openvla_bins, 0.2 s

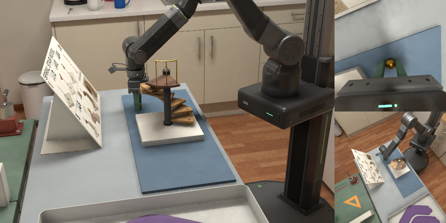R -109 -22 1627, 3 90 44, 7 -44 90, 29. Base. Camera 1572, -3 -90 -44

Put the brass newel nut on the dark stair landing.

128 128 128 128 128 128 0 128 128 128
